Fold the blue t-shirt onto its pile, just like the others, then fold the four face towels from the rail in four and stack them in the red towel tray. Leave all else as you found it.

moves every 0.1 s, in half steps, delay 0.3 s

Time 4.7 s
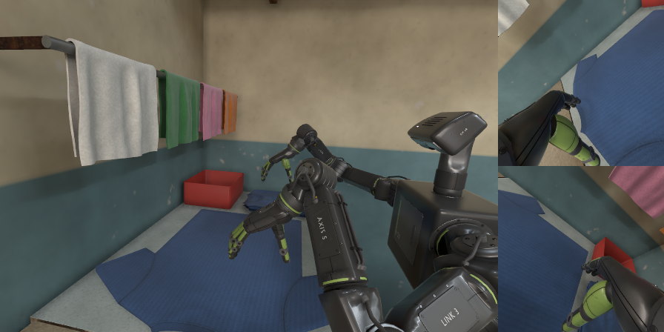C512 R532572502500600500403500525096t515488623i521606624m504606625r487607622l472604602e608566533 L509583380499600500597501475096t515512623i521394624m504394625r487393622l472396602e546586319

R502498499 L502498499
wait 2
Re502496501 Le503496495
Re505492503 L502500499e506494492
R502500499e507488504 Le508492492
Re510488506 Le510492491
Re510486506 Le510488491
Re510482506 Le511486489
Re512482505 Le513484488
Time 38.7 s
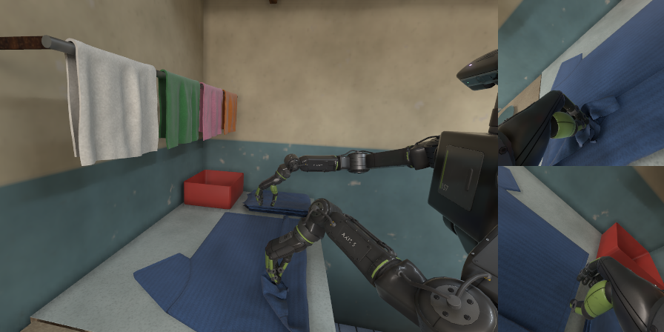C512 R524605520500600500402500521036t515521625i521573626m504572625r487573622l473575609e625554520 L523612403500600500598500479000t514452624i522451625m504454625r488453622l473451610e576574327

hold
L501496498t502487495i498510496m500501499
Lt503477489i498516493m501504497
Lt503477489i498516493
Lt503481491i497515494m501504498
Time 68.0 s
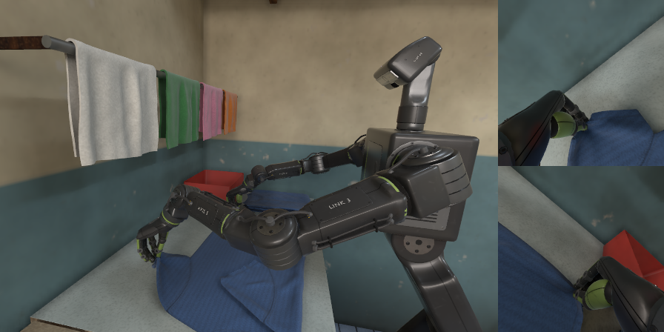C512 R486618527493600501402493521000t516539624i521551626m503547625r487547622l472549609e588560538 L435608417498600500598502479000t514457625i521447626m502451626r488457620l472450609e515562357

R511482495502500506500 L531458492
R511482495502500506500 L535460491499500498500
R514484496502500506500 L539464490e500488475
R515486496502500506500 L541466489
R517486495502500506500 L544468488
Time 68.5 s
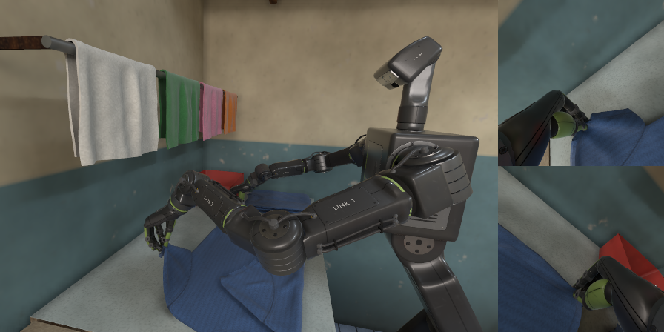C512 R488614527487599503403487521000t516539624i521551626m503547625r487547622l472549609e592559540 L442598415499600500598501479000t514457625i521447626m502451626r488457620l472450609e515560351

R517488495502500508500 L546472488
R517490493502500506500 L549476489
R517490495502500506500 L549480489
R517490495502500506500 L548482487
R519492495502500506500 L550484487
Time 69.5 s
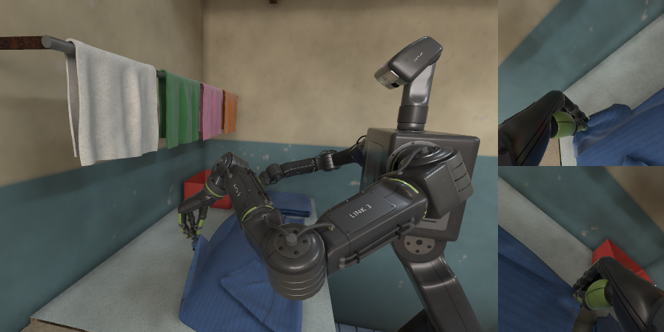C512 R496610525476597505405476520000t516539624i521551626m503547625r487547622l472549609e603557543 L468586410499600500598501479000t514457625i521447626m502451626r488457620l472450609e520560336

R519498495502500506500 L553502488
R521498494502500506500 L553502488
R521498494502500506500 L553504488
R521498494502498506500 L553506488
R519498493502498506500e524512498 L550508487
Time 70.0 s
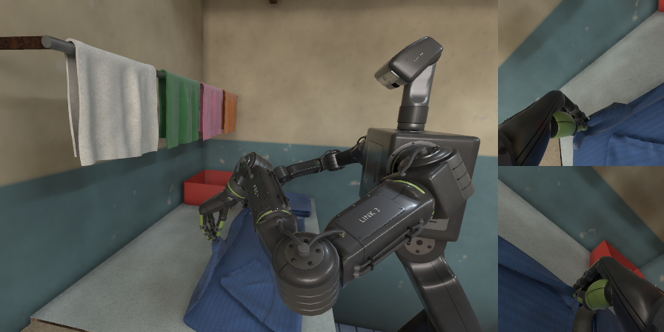C512 R501609524471595507407470520000t516539624i521551626m503547625r487547622l472549609e609557544 L482586407499600500598501479000t514457625i521447626m502451626r488457620l472450609e523560330

R518498491e527530491 L549510489
R517502485501498504500e531558477 L549514489
R518502491502500506500e540578464 L551518488
R522506496502500506500e544582455 L548520487
R522506498502500506500e541574452 L546524488
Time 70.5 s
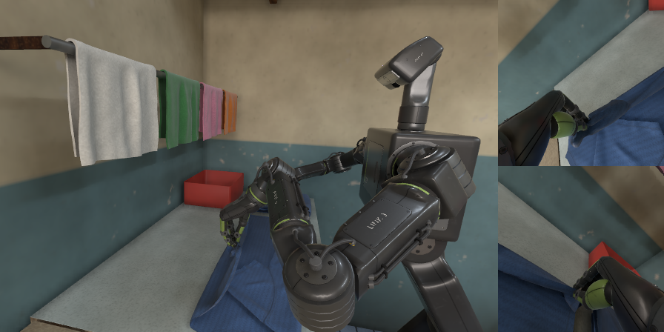C512 R506609522466594507408465518000t516539624i521551626m503547625r487547622l472549609e616563542 L496589404499600500598501479000t514457625i521447626m502451626r488457620l472450609e526563325

R520506497502500508500e535566451 L544526488
R520506497502502508500e532560450 L543528491
R520508497502502506500e530554449 L541532491
R520510497502500506500e528546449 L541534491
R517510493502500506500e524540452 L537536490
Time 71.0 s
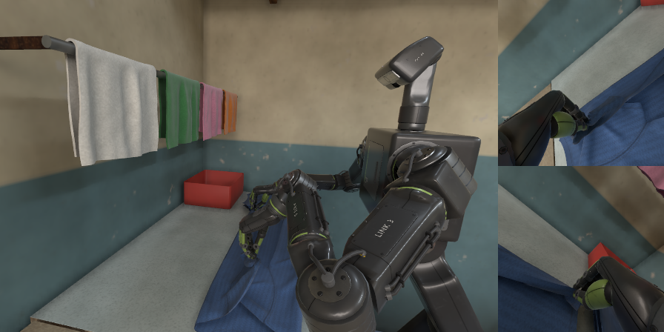C512 R511611522460591508410460518000t516539624i521551626m503547625r487547622l472549609e627582530 L508596402499600500598501479000t514457625i521447626m502451626r488457620l472450609e531567322

R517510493502500506500e523534454 L533538491501500502500
R517510495502500508500e522528459 L529542492502500506500
R515512496502500508500e523524461 L527544493502500508500
R514512496502500506500e518520466 L526542495502500508500
R512512497502500506500e515514471 L519538495502500508500
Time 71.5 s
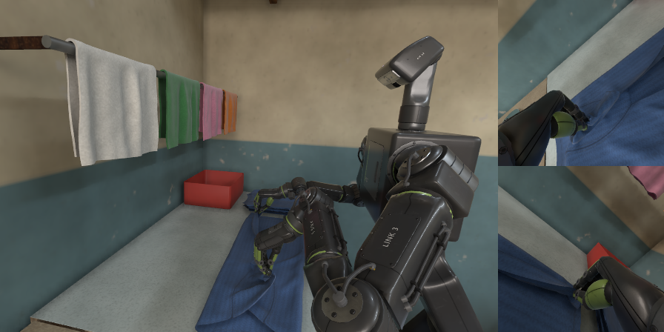C512 R516614521455589510413454518000t516539624i521551626m503547625r487547622l472549609e634592517 L517607400498600501598503479000t514457625i521447626m502451626r488457620l472450609e537572318

R510510497e513510478 L514530496502500506500
R508506498501500502500e508506485 L510522497501500504500
R504502499501500502500e504504493 L506512498
Re501502498
hold
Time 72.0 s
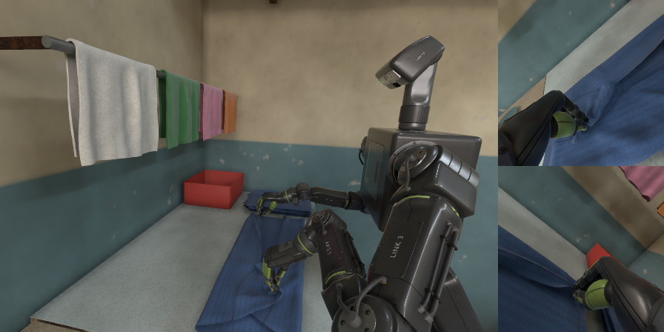C512 R518618521452587511415450517000t516539624i521551626m503547625r487547622l472549609e638596510 L522617399492600502597509479000t514457625i521447626m502451626r488457620l472450609e543575316

hold
hold
hold
L498498501
hold
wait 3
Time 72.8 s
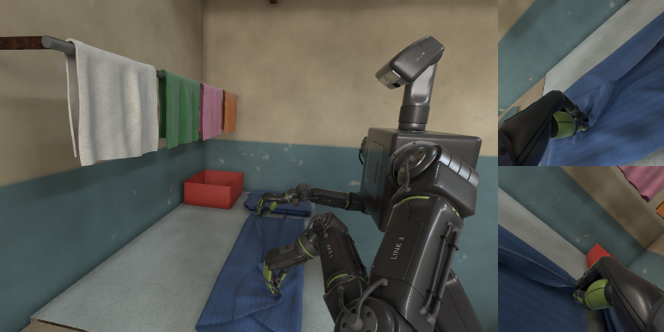C512 R518618521451587511415450517000t516539624i521551626m503547625r487547622l472549609e638596510 L521617399492600502597509479000t513456625i521448626m502451627r488457620l472450609e543576316

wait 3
R500496500 L500494500
L498488501
R496494499499500498500 L494480502
R494492500 L490476501
R492492502499500496500 L486478502
R490494503 L484482502498498501500
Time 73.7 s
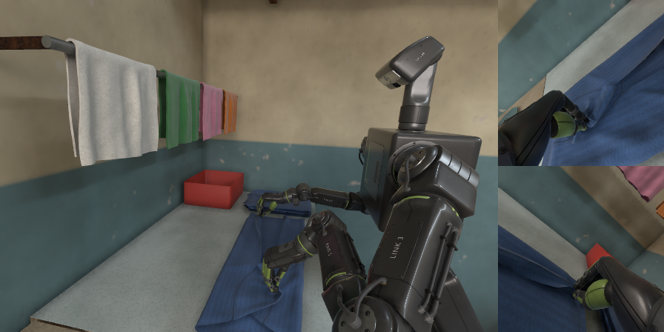C512 R518617521452587511415451517000t516539624i521551626m503547625r487547622l472549609e637596510 L521615399492600502597509479000t513456625i521448626m502451627r488457620l472450609e542575316

R488494503499502496500 L480486503499498504500
R488496501 L478492504500500506500
R486496502499500496500 L476496504503500510500
R486498502498500494500 L478500504503500512500
R490498503 L488504501503500512500
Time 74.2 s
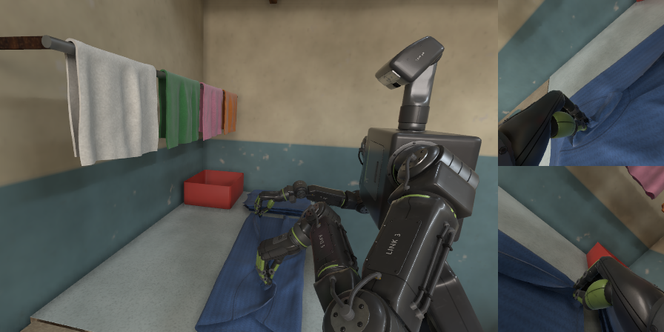C512 R514616521455588510413453519000t516539624i521551626m503547625r487547622l472549609e633596512 L515611400489599502597511480000t513456625i521448626m502451627r488457620l472450609e540574318

R496500501499500498500 L498508501503500512500
R500502500499500498500 L502516499503500510500e507504496
R502504499499500498500 L504522499502500508500
R501504498 L506520498502500506500
R501502498 L506516498501500504500
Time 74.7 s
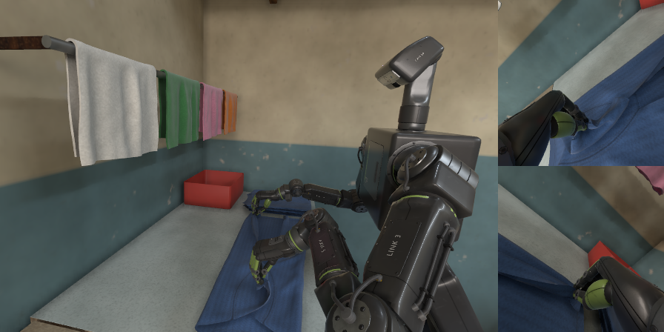C512 R512617522458590509412457519000t516539624i521551626m503547625r487547622l472549609e629596514 L512613401479598504596521480000t513456625i521448626m502451627r488457620l472450609e541575317

R502500499 L504508499
hold
hold
hold
hold
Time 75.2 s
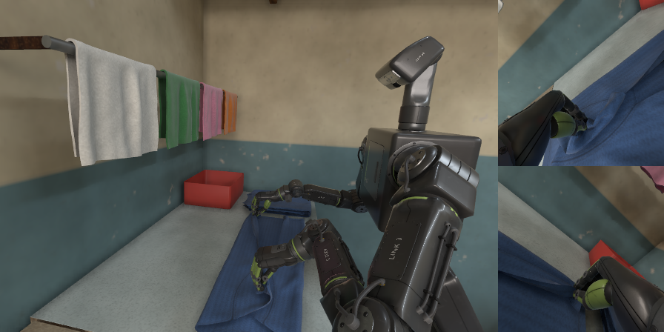C512 R512618522458590509412457519000t516539624i521551626m503547625r487547622l472549609e629596514 L512617401477597505595524480000t513456625i521448626m502451627r488457620l472450609e543576317

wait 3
R500496500499500498500 L498490499
R496494501 L492482500499500498500
R494490502499500498500 L486472502499500496500
R492490502499500496500e487488520 L480466503498500494500
R490488501499498496500e484482527 L476460504498500492500
R490488501499498496500e484482525 L474458505498500492500
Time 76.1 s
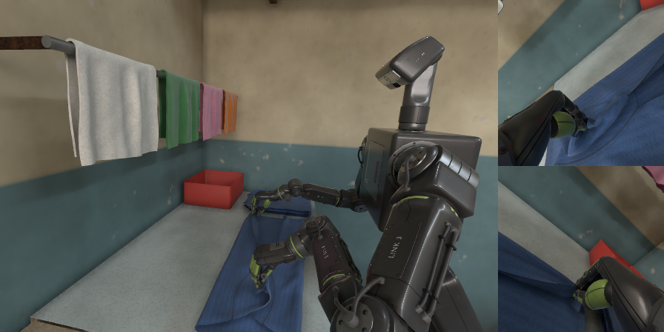C512 R511617522460591509411459519000t516539624i521551626m503547625r487547622l472549609e628595515 L510613401478597505595522480000t513456625i521448626m502451627r488457620l472450609e541575317

R490486503499500496500e482488517 L472458505498502492500
R490486503499500496500e481492513 L471458506498502492500
R490488501499500496500e479490516 L471458506498500492500
R488488501498500494500e478486518 L469458506500500492500
R488488501498500494500e479482520 L467458507500500494500
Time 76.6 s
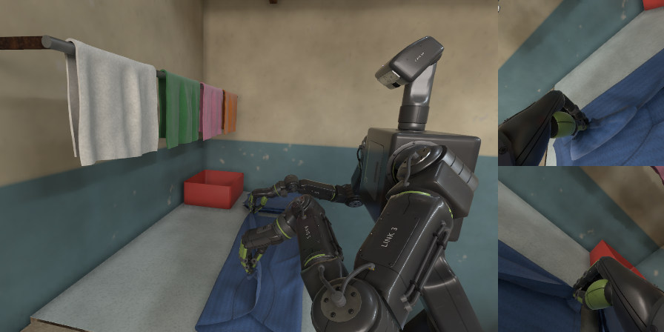C512 R508614523463593507409463519000t516539624i521551626m503547625r487547622l472549609e623592520 L503603403485599503597515479000t513456625i521448626m502451627r488457620l472450609e534569320

R490490501498500494500e480482520 L466460505498500494500
R488490503499500496500e480484518 L464464505498500494500
R486490504499500496500e477484516 L463468508498500494500
R484494502499500496500e475484515 L461474508498500494500
R482496503499500496500e475486513 L459480509498500494500
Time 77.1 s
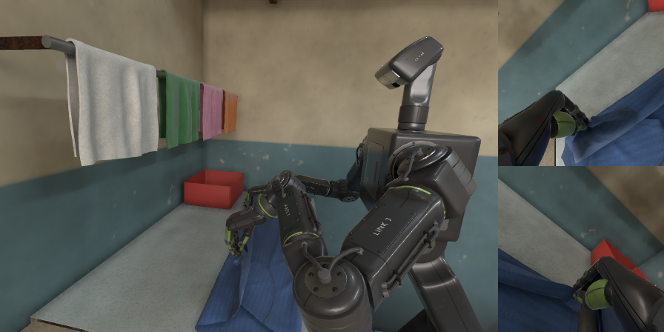C512 R505612523468595506407468519000t516539624i521551626m503547625r487547622l472549609e618587526 L494593405492600502597508479000t513456625i521448626m502451627r488457620l472450609e528564324

R482498503501500496500 L458486507498500494500
R482496503501500496500 L462490506498500494500
R486498502499500496500 L471494506501500496500
R490498501e485490506 L480496503
L490496501500500500500
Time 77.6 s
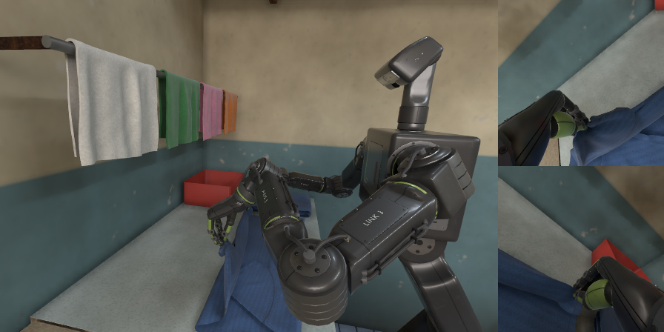C512 R500612524472596506406472519000t516539624i521551626m503547625r487547622l472549609e611584528 L482588407498600500598502479000t513456625i521448626m502451627r488457620l472450609e523561329

hold
hold
hold
hold
hold
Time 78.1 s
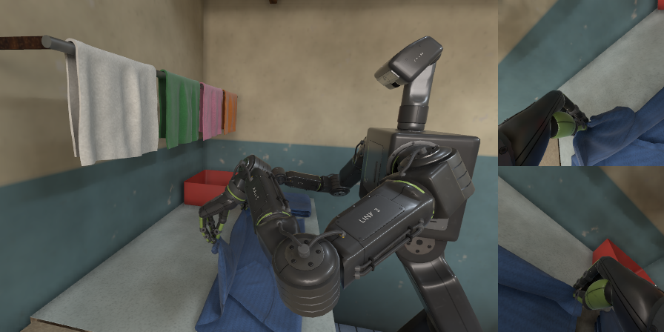C512 R498612525473596505406473520000t516539624i521551626m503547625r487547622l472549609e609583529 L479588408500600500598500479000t513456625i521448626m502451627r488457620l472450609e522560331

hold
hold
L503498497
hold
L501498498
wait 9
R504498499 L510500497
R510498497 L521502494
R514496496501500502500 L531504492501500502500
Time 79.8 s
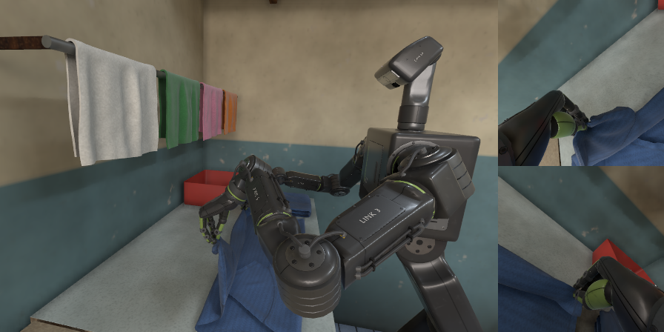C512 R498612525473596505406473520000t516539624i521551626m503547625r487547622l472549609e609583529 L479588408500600500598500479000t513456625i521448626m502451627r488457620l472450609e522560330

R517498495501500504500 L539506490501500504500
R519498495501502504500 L544512488
R521500492501502504500 L547514490501498504500e512506482
R519502495502500506500 L545518490501500504500
R519502495502500506500 L545522490501500504500
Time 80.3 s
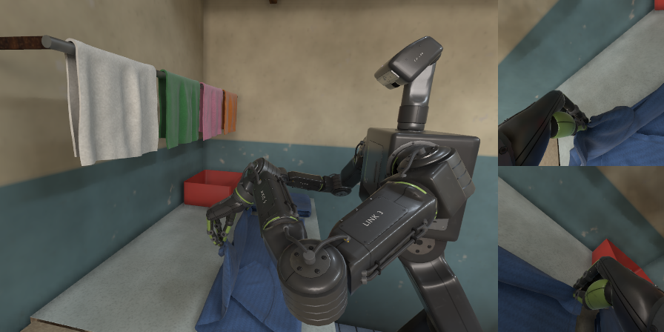C512 R501612524472596506406471520000t516539624i521551626m503547625r487547622l472549609e613583529 L486590406498600500598502479000t513456625i521448626m502451627r488457620l472450609e525562327

R519502495502500506500 L545526490501500504500
R517504495502500506500 L542528489502500506500
R517506495502500506500 L541530489502500506500
R517506493 L539534492500500506500
R515506496501500504500 L535536493500500506500
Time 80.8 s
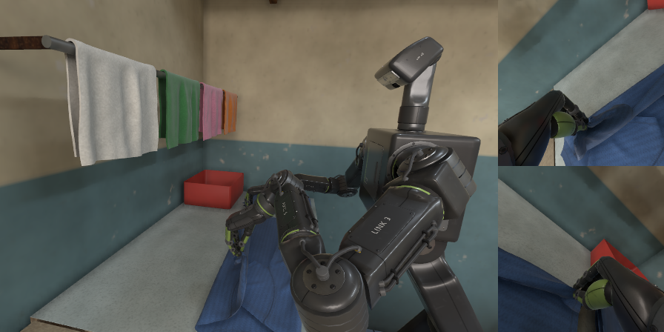C512 R506613523467594507408466520000t516539624i521551626m503547625r487547622l472549609e620584529 L498596404494600502598507480000t513456625i521448626m502451627r488457620l472450609e530566322

R514506496502500506500 L531538494502500508500
R514508496502500506500e521512484 L529540492502500508500
R514508496502500506500e519518478 L529540492502500508500
R512506497501500504500e516522475 L525538493503500510500
R509506495501500504500e511524472 L519536495502500508500
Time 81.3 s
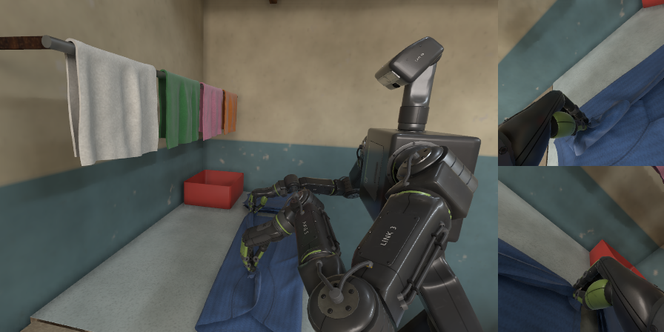C512 R510615522462592508410461519000t516539624i521551626m503547625r487547622l472549609e626586526 L507606402487599503597513480000t513456625i521448626m502451627r488457620l472450609e537571318

R507506496e510518477 L514530496502500506500
R506504498501500502500e506512484 L510522497501500504500
L506510498
hold
hold
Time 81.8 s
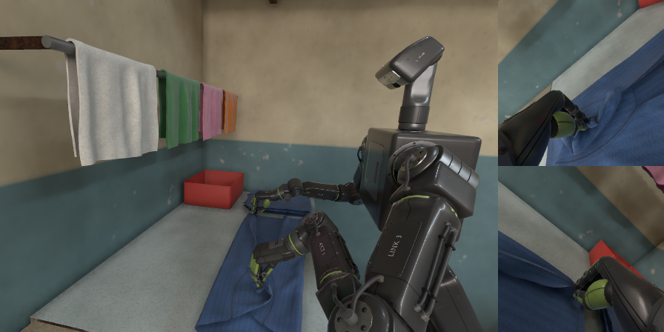C512 R512617522459591509411458519000t516539624i521551626m503547625r487546622l472549609e629591520 L512616401480598504596520480000t513456625i521449626m502451627r488457620l472450609e542575317

hold
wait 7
R504498499499500498500 L505498497499500498500
R504500499499500496500 L509500495498500492500
R503498497499500496500 L512500497497500488500
R504498499498500494500 L514500498496500485500
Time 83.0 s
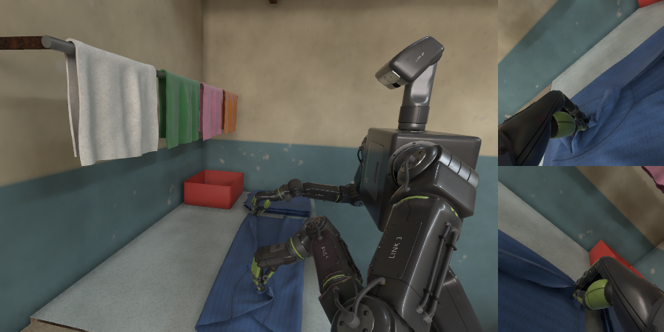C512 R512617522459591509411458519000t516539624i521551626m503547625r487546622l472549609e629591520 L513616401481598504596520480000t513456625i521449626m502451627r488457620l472450609e542576316

R504498499498500492500 L515500496495500483500
R504500499498500492500 L515500496495500483500
R501498498498500494500 L514500496496500486500
L510498497497500490500e490494503
Le492494502
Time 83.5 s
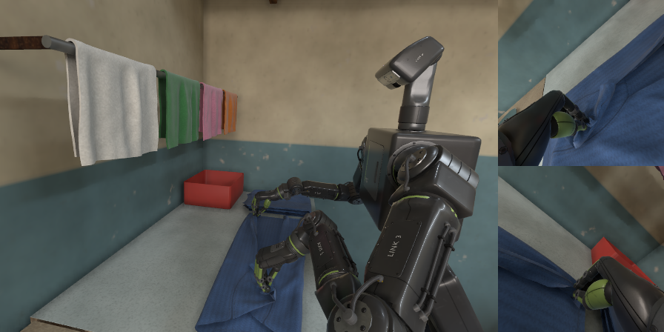C512 R513618522465593507409464520000t516539624i521551626m503547625r487546622l472549609e628589522 L517617400495600501598505479000t513456625i521448626m502451627r488457620l472450609e541575317

R504498499
hold
hold
hold
R504498499499500496500t504534482i498479490m502493495r500502500l500501500 L504500499499500498500t507464481i498521490m503511493r500498500l500499501
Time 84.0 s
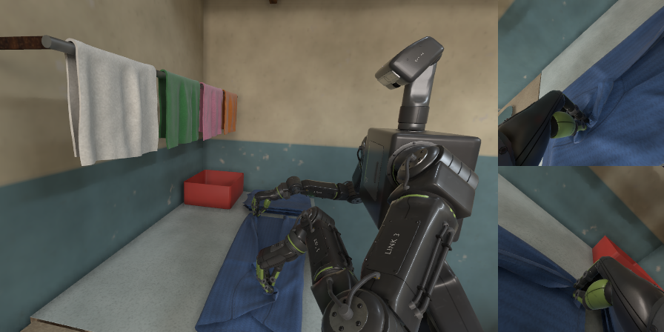C512 R513618521466594507408465520000t516539624i521551626m503547625r487546622l472549609e627589523 L518617400499600500598500479000t513456625i521448626m501451627r488457620l472450609e540574318

R506498498500500492500t502519491i499492496m501503498r500507500l499506500 L506500498500500494500t504482492i499504498m502501497r499489502l498492502
R508498498500500492500t500497498i500510500m500514500r499517500l499517501 L504500499500500494500t502511500i500488501m501486500r498479503l499484501
R507498496498500492500t499485500i500516500m500517500r499519500l500519500 L503500497498500494500t503519500i500481499m502480499r499472503l501478500
R507498496498500492500t499482501i500517499m500515501r501513500 L506500498498500494500t503526500i499482498m502482499r501484500
R508498498498500494500t499487502m500511501r501508500l501507499 L506498498498500494500t501518500i500488499m502488499r501492499
R508498498498498494500t500496501i500504500m500505501l501504500 L506498498498500494500t500508500i500496500m501496500r500497499l501497499
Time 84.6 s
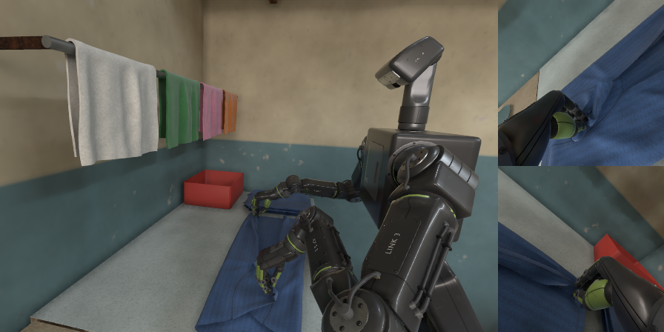C512 R514618521471596506407471520002t516539622i521556626m504556624r487558622l471561610e626587525 L519618400503600499598497479001t514458624i521442627m502442626r487442622l470439610e539574318

R508498498498500492500l501502500 L506500498498500494500t499501500
R508498498500500492500i500499500 L506500498500500494500i500501500r500498500
R505498497500500492500i500499500 L504500499500500494500l500499500
R508498498498500492500 L503500497498498494500
R508498498498500492500 L505500497498500494500
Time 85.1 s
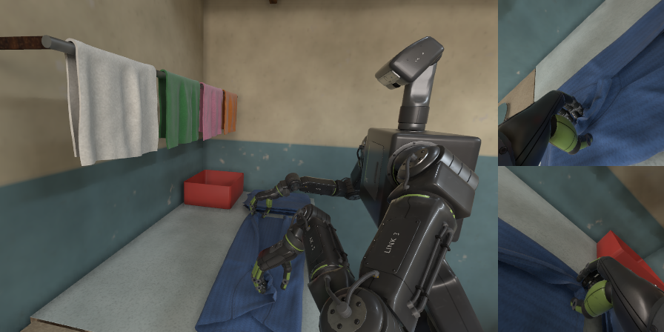C512 R516619521478597504405477520031t515524625i521570626m504570626r487569622l473572610e625586527 L520618399509600498597491479037t515479625i521427626m504428625r487428622l473426609e539574318

L504498499499500496500
L502498499
R502498499
hold
hold
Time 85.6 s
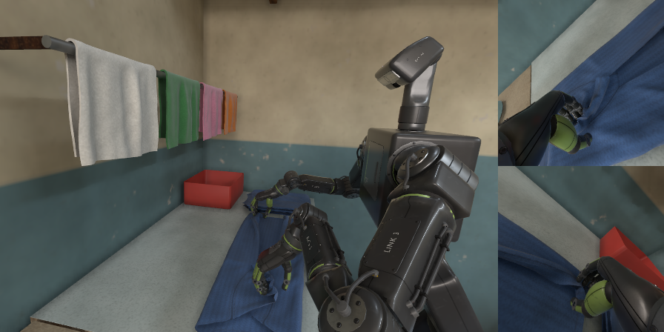C512 R517619521484599504404483520030t515524625i521570626m504570626r487570622l473572609e624585528 L521618399514599497597486480036t515479624i521427625m504428625r488427622l473425609e538573319

R505498497499500496500 L508498498499500498500
R511498493497500490500e493486512 L514498496498500494500
R514498490496500486500e487474522 L520498497499500490500
R518500491497500482500 L524496498498502486500
R522500490496500478500 L528496497496502485500
R526498489494500477500 L530496496496500485500
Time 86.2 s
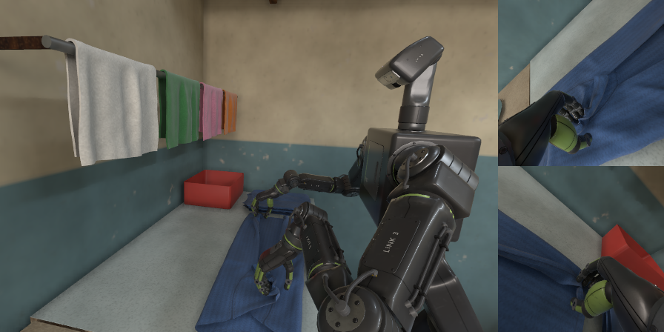C512 R519619520490599502403490520030t515524625i521570626m504570626r487570622l473572609e622582530 L524618399518598497596482480036t515479624i521427625m504428625r488427622l473425609e538573319

R528496490495500481500 L536496495497500482500
R531494492496500485500 L540496495497500482500
R531494494496500486500 L532494496496500485500
R528492495499500488500 L522492496496500485500
R521488492 L510488497497500488500
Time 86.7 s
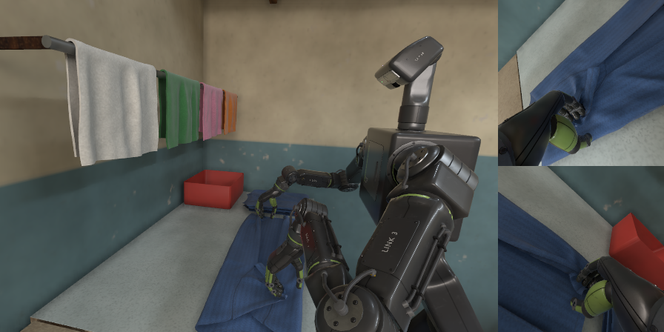C512 R527619517508600498402508520030t515524625i521570626m504570626r487570622l473572609e620578533 L533617398533594493592466480036t515479624i521427625m504428625r488427622l473425609e538574320

R516482491 L503484497
R516474490 L500476494501500498500
R514468490 L500472492501500498500
R510464489 L499470490499500496500
R506464490e495496503 L500468492e487482497
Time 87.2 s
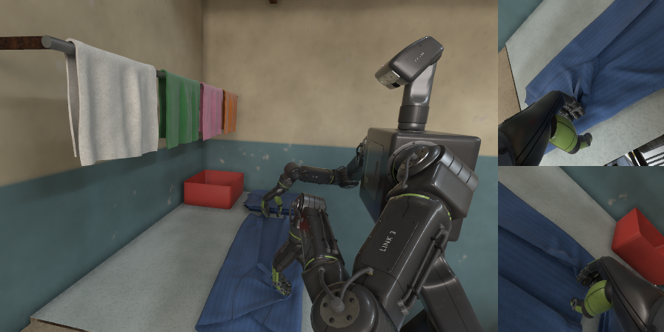C512 R533615515514599497403514520030t515524625i521570626m504570626r487570622l473572609e622575536 L536613397541591492589458481036t515479624i521427625m504428625r488427622l473425609e536573321

R502472491 L500472492
R500478494 L500480494
R503486495 L501490496
hold
R502498499
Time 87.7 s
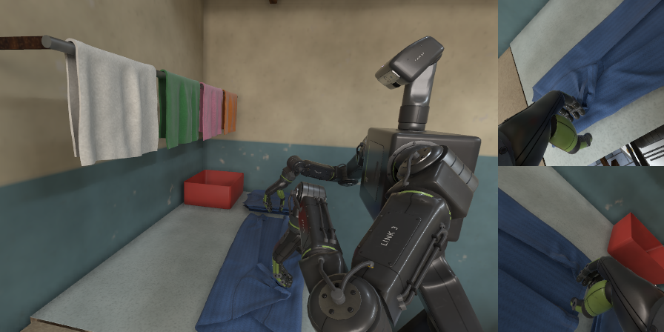C512 R534608513513599497403514520030t515524625i521570626m504570626r487570622l473572609e621573537 L535607395542590491588457481036t515479624i521427625m504428625r488427622l473425609e534570320

hold
hold
R499498496
R495498491 B500498498
R492498486500498500500 B500496495
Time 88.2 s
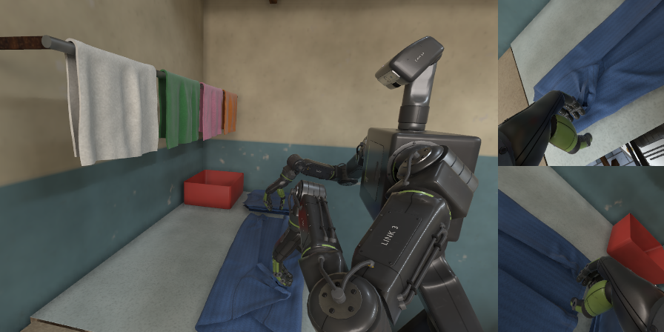C512 R534607513514599497403514520030t515524625i521570626m504570626r487570622l473572609e621573537 L535606395542590491588457481036t515479624i521427625m504428625r488427622l473425609e534569320

R489498480500496500500 B500495492
R485498475500496500500 B500493490
R481498468500496500500 B500491487
R478498464500494500500 B500489485
R475500459498492501500e457526478 B500488483
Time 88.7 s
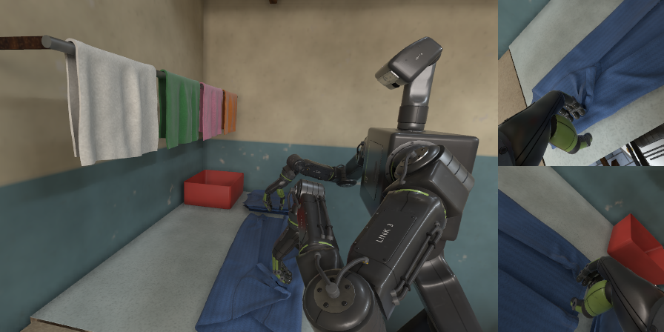C512 R534607513514599497403514520030t515524625i521570626m504570626r487570622l473572609e619575537 L535606399542590490588457479036t515479624i521427625m504428625r488427622l473425609e533569324

R471500454500492500500 B500487482
R468498449500492500500 B500486480
R465496445501492502500 B500485479
R465498445500492500500 B500485478
R464498443500492500500e444520469 B500485478
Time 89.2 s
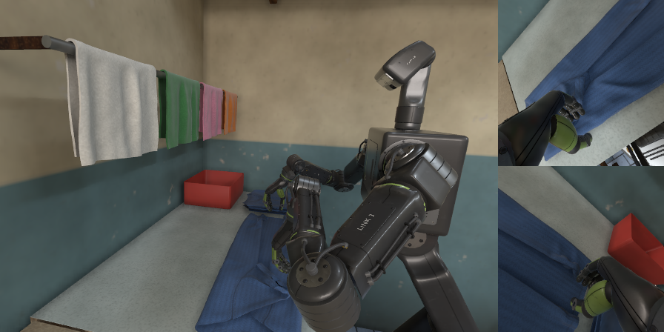C512 R534607513514599497403514520030t515524625i521570626m504570626r487570622l473572609e617581538 L536606411542590488586457474036t515479624i521427625m504428625r488427622l473425609e529570336

R464498441500490500500e446520467 B500484477
R464498441500490500500e447514471 B500484477
R465498445501492502500e449510472 L502498499 B500484478
R467498445499492502500e453510473 B500484478
R467498447498492501500e453506473 B500485479
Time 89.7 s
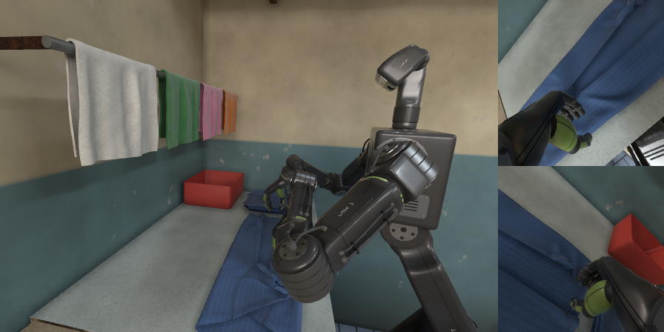C512 R534607513514599497403514520030t515524625i521570626m504570626r487570622l473572609e614586539 L539606425540590484584457466036t515479624i521427625m504428625r488427622l473425609e525569351

R468498451500492500500e456504475 B500486480
R471498454500492500500e460504475 B500487482
R474498457500492500500 B500488484
R478498463501494502500 B500490486
R482496470501496502500 B500492487
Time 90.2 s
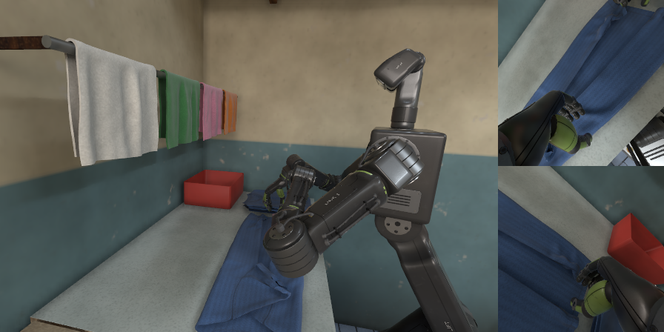C512 R534607513514599497403514520030t515524625i521570626m504570626r487570622l473572609e613588540 L542606439539590481581457460036t515479624i521427625m504428625r488427622l473425609e522569366

R485498475500496500500 B500493489
R488498478 B500494492
R493498488 B500496495
R498498494
hold
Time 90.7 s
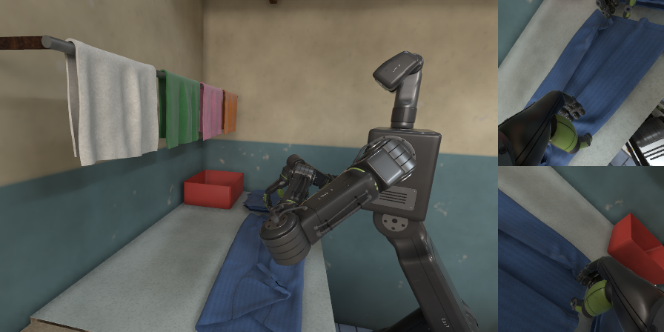C512 R534607513514599497403514521030t515524625i521570626m504570626r487570622l473572609e613587540 L545606446538590479579457456036t515479624i521427625m504428625r488427622l473425609e521569375

hold
hold
hold
hold
R509498502501498502500t500497500i500503500m500503500r500503500l500503500 L494496510501504502500
